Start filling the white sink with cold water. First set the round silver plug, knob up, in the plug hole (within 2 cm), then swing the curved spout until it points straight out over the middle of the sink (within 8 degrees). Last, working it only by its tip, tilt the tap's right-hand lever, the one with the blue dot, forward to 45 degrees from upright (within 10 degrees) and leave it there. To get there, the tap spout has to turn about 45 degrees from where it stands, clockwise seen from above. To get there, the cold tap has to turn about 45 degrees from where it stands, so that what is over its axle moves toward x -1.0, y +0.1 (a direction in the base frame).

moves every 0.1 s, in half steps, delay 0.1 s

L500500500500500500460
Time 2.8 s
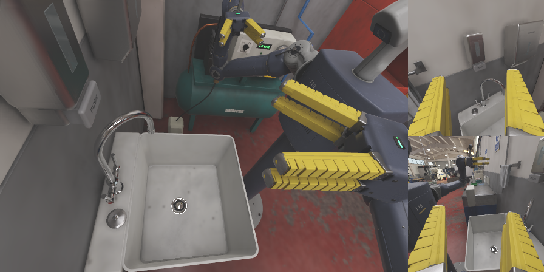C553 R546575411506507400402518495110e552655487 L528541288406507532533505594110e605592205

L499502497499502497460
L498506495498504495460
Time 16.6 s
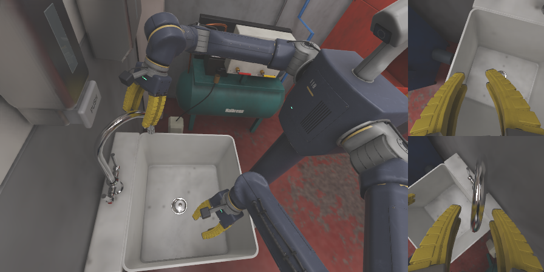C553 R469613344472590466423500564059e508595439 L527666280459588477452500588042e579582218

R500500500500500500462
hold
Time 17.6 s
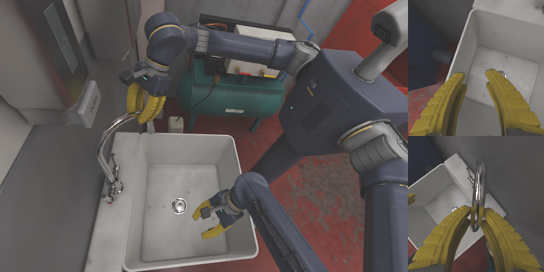C553 R469613344472590466423500564021e508595440 L527666280459588477452500588042e579582218

hold
hold
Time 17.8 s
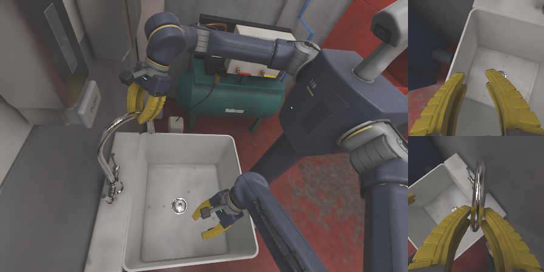C553 R469613344472590466423500564021e508595440 L527666280459588477452500588042e579582218

hold
R504500495500504500500
R510500491500508500500
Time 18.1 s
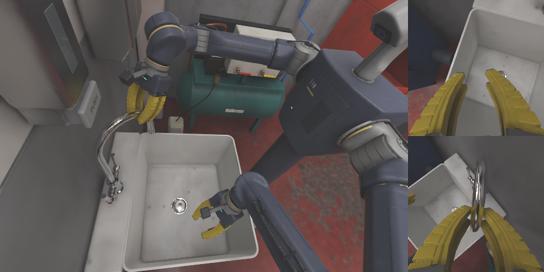C553 R469613344472590466423500564021e508595440 L527666280459588477452500588042e579582218

R517500483500516500500
R523500477500524500500e498476482
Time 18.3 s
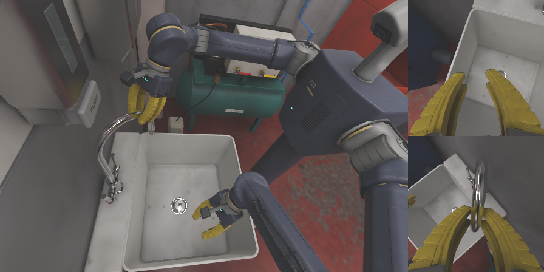C553 R470613343471590467425500566021e508595439 L527666280459588477452500588042e579582218

R526500469500530500500e496462475
R529500466500532500500e497458467
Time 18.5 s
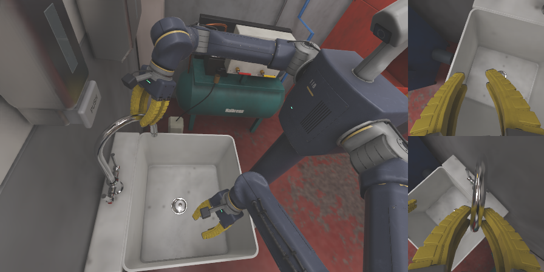C553 R472613341468590470431500572022e508593437 L527666280459588477452500588042e579582218

R526500463500534500500e498458459
R525500460500534500500e500456453
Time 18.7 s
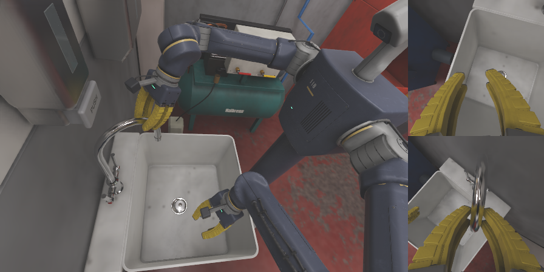C553 R475613337465590474440500580021e507588434 L527666280459588477452500588042e579582218

R523500459500534500500e502454448
R521500459501536498500e504454442
